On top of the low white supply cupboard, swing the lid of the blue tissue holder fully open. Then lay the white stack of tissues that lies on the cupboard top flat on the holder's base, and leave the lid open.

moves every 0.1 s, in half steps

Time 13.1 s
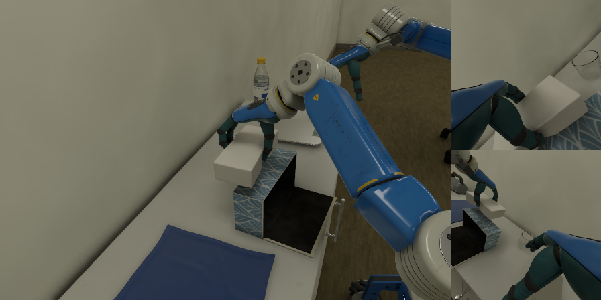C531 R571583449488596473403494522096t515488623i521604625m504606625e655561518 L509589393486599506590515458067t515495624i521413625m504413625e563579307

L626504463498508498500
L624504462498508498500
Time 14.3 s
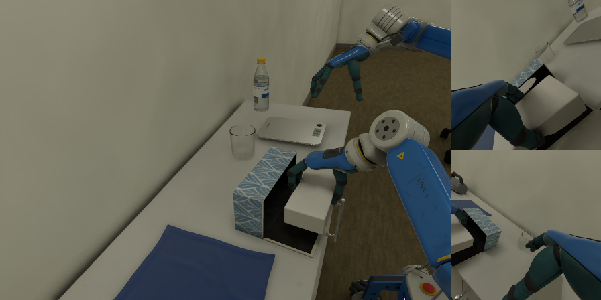C531 R571583449488596473403494522096t515488623i521604625m504606625e655561518 L543612382488599507586514451067t515495624i521413625m504413625e579593287

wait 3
L502496500
L502496502
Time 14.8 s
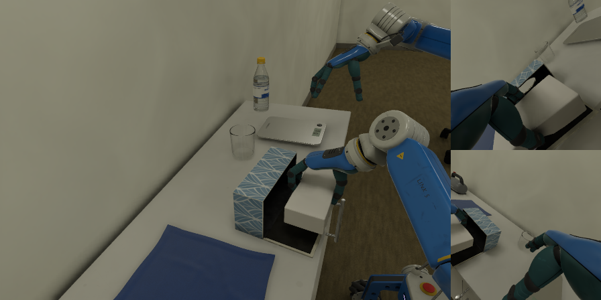C531 R571583449488596473403494522096t515488623i521604625m504606625e655561518 L543612382488599507586514451067t515495624i521413625m504413625e579593287

hold
hold
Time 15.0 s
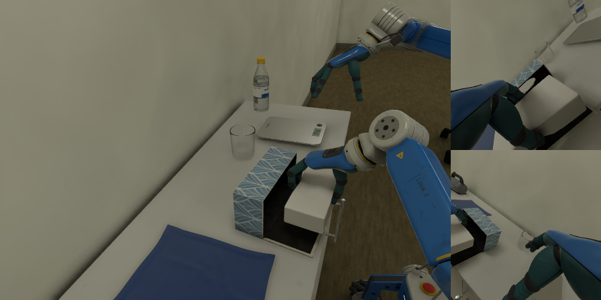C531 R571583449488596473403494522096t515488623i521604625m504606625e655561518 L543612383488599507586514451067t515495624i521413625m504413625e578594288

hold
L494518501
L486538505500498500500
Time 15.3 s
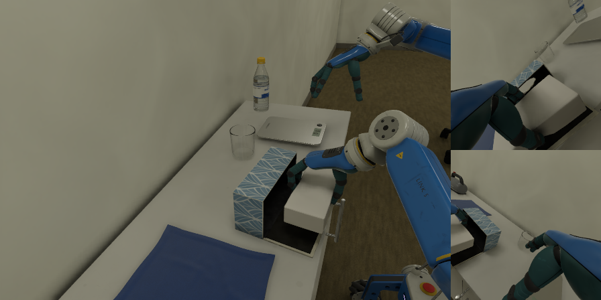C531 R571583449488596473403494522096t515488623i521604625m504606625e655561518 L543613383488599507586514451067t515495624i521413625m504413625e579594288

L481550508
L479546510
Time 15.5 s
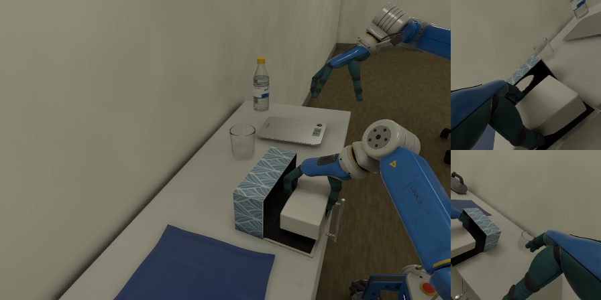C531 R571583449488596473403494522096t515488623i521604625m504606625e655561518 L541618384488599507587514452067t515495624i521413625m504413625e580596288

L485536511
L489528507500500502500
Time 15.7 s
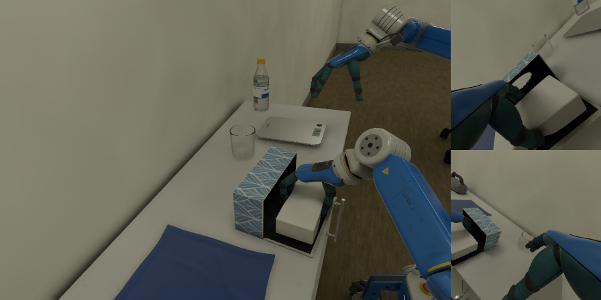C531 R571583449488596473403494522096t515488623i521604625m504606625e655561518 L539622385488599507587514452067t515495624i521413625m504413625e580598289

L494516501
L498510500
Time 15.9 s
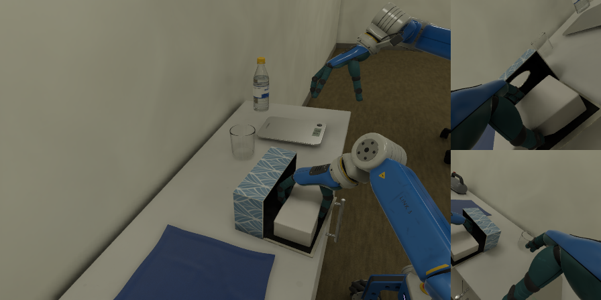C531 R571583449488596473403494522096t515488623i521604625m504606625e655561518 L538624385488599507587514452067t515495624i521413625m504413625e581599290

L500504500
hold
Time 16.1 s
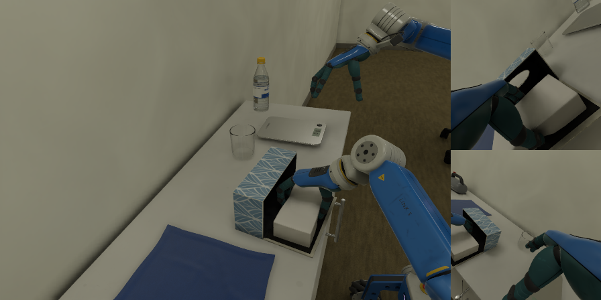C531 R571583449488596473403494522096t515488623i521604625m504606625e655561518 L538625385488599507587514452067t515495624i521413625m504413625e581600290

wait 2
Lt500497500i500501500m500500501
Lt500503501i500495501m500495501
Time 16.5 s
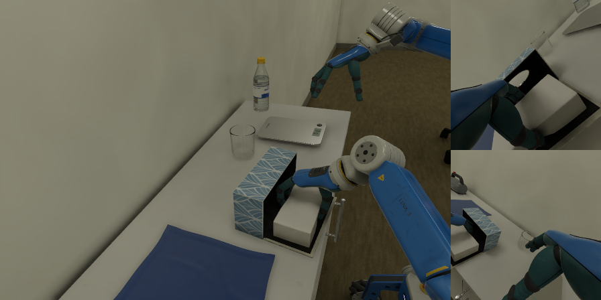C531 R571583449488596473403494522096t515488623i521604625m504606625e655561518 L538625385487599507587514452069t515496624i521412625m504411626e581600290

Lt500510501i500489501m500489500
Lt500510500i500489500m500489499
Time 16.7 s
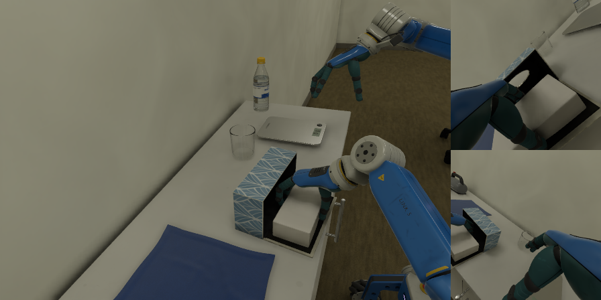C531 R571583449488596473403494522096t515488623i521604625m504606625e655561518 L538625385487599507587514452084t515503625i521404626m504404626e581600290

Lt500507499i500493499m500492499
Lt500503499
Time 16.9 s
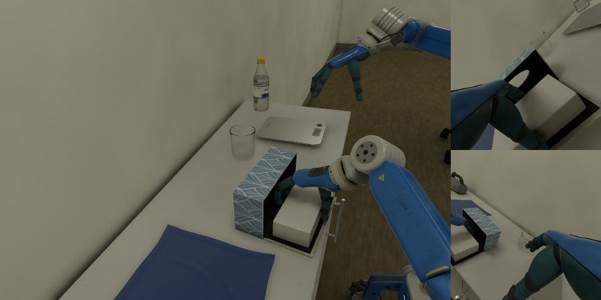C531 R571583449488596473403494522096t515488623i521604625m504606625e655561518 L538625385487599507587514452093t515507624i521400625m504400625e581600290

L502492498504500504500t500501500m500499500
L504482498507500513500
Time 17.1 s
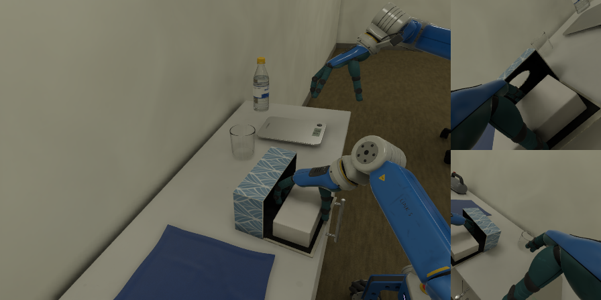C531 R571583449488596473403494522096t515488623i521604625m504606625e655561518 L538625385486599508586516452094t515508624i521399625m504399625e581600289

L506470497512500521500
L510456495516500527500
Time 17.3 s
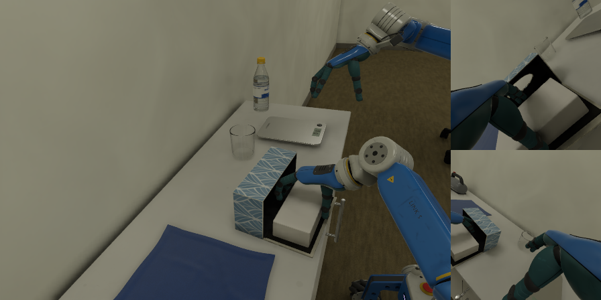C531 R571583449488596473403494522096t515488623i521604625m504606625e655561518 L538622385479597512585524453094t515508624i521399625m504399625e583600288

L517442489514500525500
L525426484507500513500e500476480
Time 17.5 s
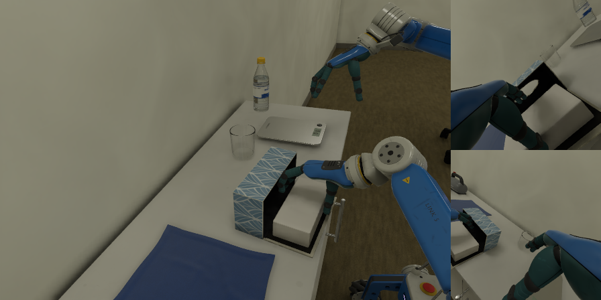C531 R571583449488596473403494522096t515488623i521604625m504606625e655561518 L539616384471594516583533454093t515508624i521399625m504399625e585601285

L527414484498500496500e472450496
L523400488491500483500
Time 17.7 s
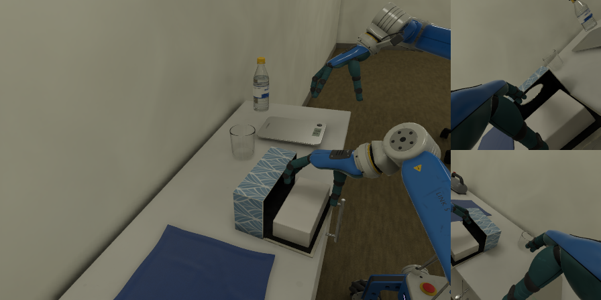C531 R571583449488596473403494522096t515488623i521604625m504606625e655561518 L542608383473595515583531454094t515508624i521399625m504399625e583597284

L515396493486500477500
L508400497484500473500
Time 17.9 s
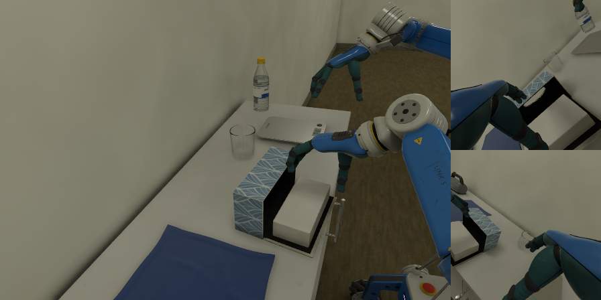C531 R571583449488596473403494522096t515488623i521604625m504606625e655561518 L543601382479597512585525453094t515508624i521399625m504399625e578590286

L504414498484500475500
L502434500488500479500
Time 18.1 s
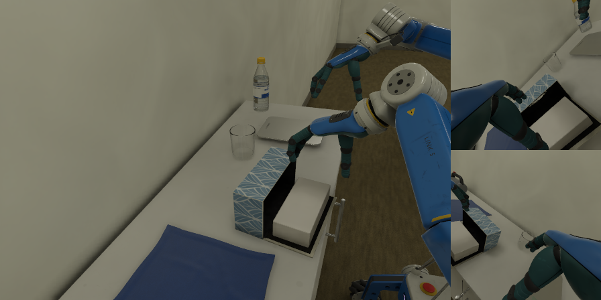C531 R571583449488596473403494522096t515488623i521604625m504606625e655561518 L544591382489599506587512452094t515508624i521399625m504399625e572584291

L502458500491500485500
hold
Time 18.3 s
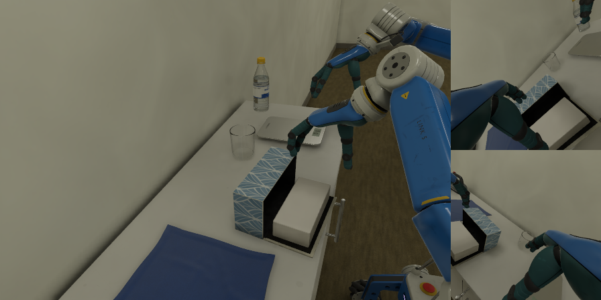C531 R571583449488596473403494522096t515488623i521604625m504606625e655561518 L544587382494600503587507452094t515508624i521399625m504399625e569580294

L500492498
hold
hold
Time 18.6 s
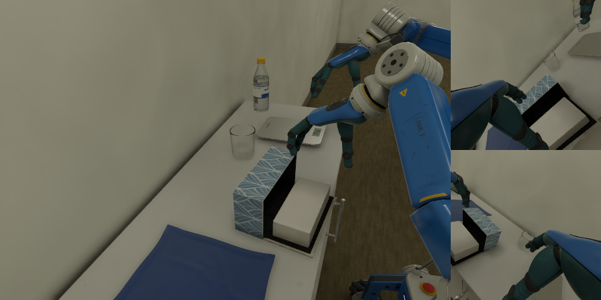C531 R571583449488596473403494522096t515488623i521604625m504606625e655561518 L544587382494600503587507452094t515508624i521399625m504399625e569580294

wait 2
L502500498
hold
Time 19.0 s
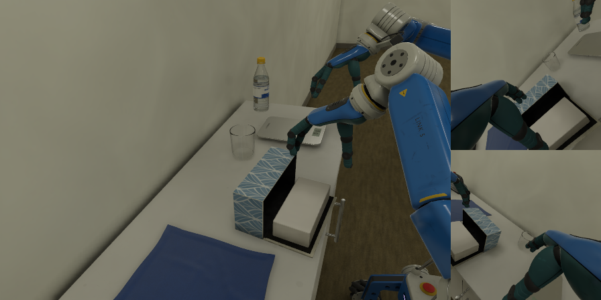C531 R571583449488596473403494522096t515488623i521604625m504606625e655561518 L544587382494600503587507452094t515508624i521399625m504399625e569580294

hold
hold
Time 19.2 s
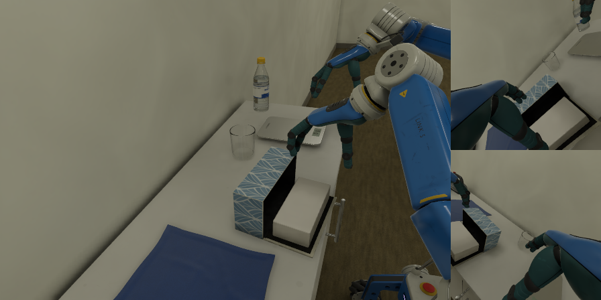C531 R571583449488596473403494522096t515488623i521604625m504606625e655561518 L544588382494600503587507452094t515508624i521399625m504399625e569580294

hold
hold
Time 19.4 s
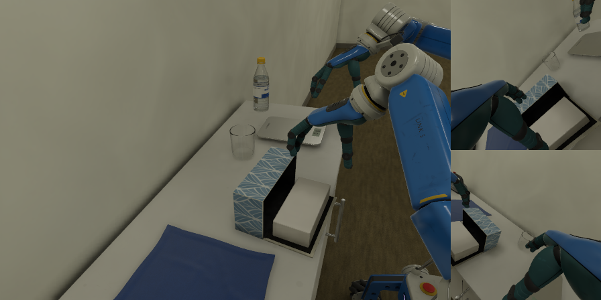C531 R571583449488596473403494522096t515488623i521604625m504606625e655561518 L544588382494600503587507452094t515508624i521399625m504399625e569580294

hold
hold
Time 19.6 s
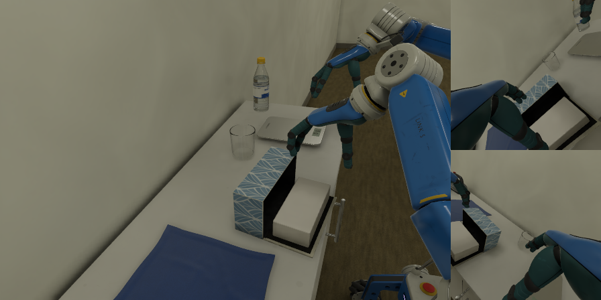C531 R571583449488596473403494522096t515488623i521604625m504606625e655561518 L544588382494600503587507452094t515508624i521399625m504399625e569580294

hold
hold
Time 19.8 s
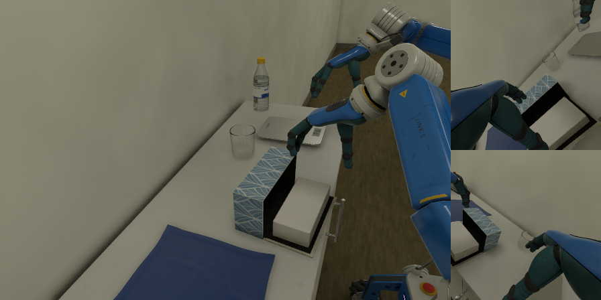C531 R571583449488596473403494522096t515488623i521604625m504606625e655561518 L544588382494600503587507452094t515508624i521399625m504399625e569580294

done
